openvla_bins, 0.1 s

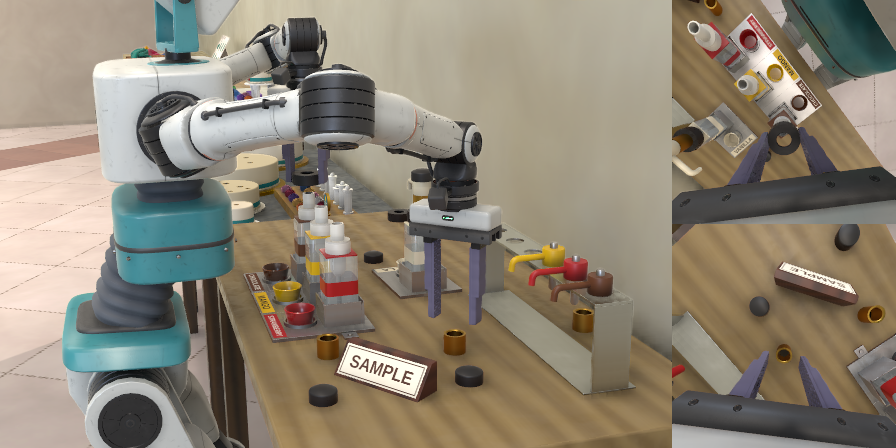R 180 133 1367, 3 97 25, -85 -11 52, 56. L -55 -91 1694, 2 96 26, -95 -6 30, 53. Base. Camera 1364, -3 -97 -25

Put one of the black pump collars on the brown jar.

128 128 128 128 128 128 111 129 128 127 128 127 127 86 128 128 128
